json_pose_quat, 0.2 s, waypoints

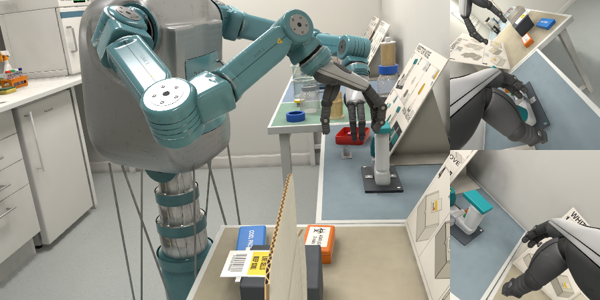R 520 -171 192, 0 0 -100, 97 24 0, 80, tips 15 -1 125, 24 94 126, 7 94 126. L 489 99 107, 1 0 -100, -26 97 0, 75, tips 16 -2 124, 24 -93 125, 6 -92 125. Base. Camera 670 -1121 450, -39 87 -29, 92 38 -11
{"right": {"position": [0.520, -0.171, 0.192], "rotation": [0.000, -0.618, -0.786, -0.002], "gripper": 0.080, "thumb": [0.015, -0.001, 0.125], "index": [0.024, 0.094, 0.126], "middle": [0.007, 0.094, 0.126]}, "left": {"position": [0.489, 0.099, 0.107], "rotation": [0.004, -0.129, 0.992, 0.000], "gripper": 0.075, "thumb": [0.016, -0.002, 0.124], "index": [0.024, -0.093, 0.125], "middle": [0.006, -0.092, 0.125]}, "base": [0.000, 0.000, 0.000]}

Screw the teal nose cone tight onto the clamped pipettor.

{"right": {"rotation": [0.000, -0.619, -0.785, -0.001], "thumb": [0.015, 0.000, 0.125], "index": [0.024, 0.094, 0.125]}, "left": {"position": [0.474, 0.120, 0.133], "rotation": [-0.001, -0.206, 0.979, -0.001], "gripper": 0.080, "thumb": [0.016, 0.001, 0.124], "index": [0.024, -0.095, 0.125], "middle": [0.006, -0.094, 0.125]}}
